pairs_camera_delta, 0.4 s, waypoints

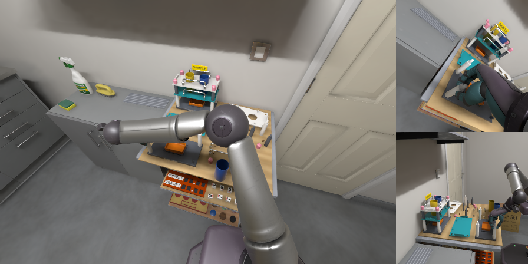R -237 41 728, 0 62 79, 29 -75 59, 11, tips 16 31 124, 24 58 126, 5 56 125, -10 43 56, -22 42 51. Base. Camera 1516, 0 -66 -75

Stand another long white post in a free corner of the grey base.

position x=+0 y=-2 z=-2 rotation rx=-0.1 ry=+0.0 rz=+0.0 grip=+30 thumb thumb_x=+0 thumb_y=-18 thumb_z=+0 index index_x=+0 index_y=+19 index_z=-1 middle middle_x=+0 middle_y=+20 middle_z=+0 ring ring_x=+0 ring_y=-2 ring_z=+4 little little_x=+0 little_y=-2 little_z=+4 | base forward=+0 left=+0 turn_left=+0.0
